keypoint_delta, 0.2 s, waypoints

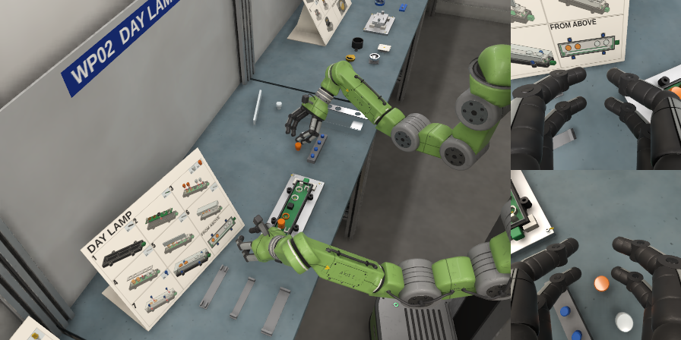R 90 1088 1158, -59 68 -44, -59 1 80, 35, tips 18 -25 147, 18 25 147, -18 25 146, -18 -25 147. L -65 1055 708, -50 64 58, 76 0 65, 21, tips 18 19 147, 18 -18 147, -18 -18 146, -18 18 147. Base. Camera 1172, -4 74 68, 100 5 0

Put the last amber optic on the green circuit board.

R502519509498502506503501499t500500500i500499500m500500500r500500500 L500501499503499504496499498t500500500i500500500m500500500r500501500 B500500500
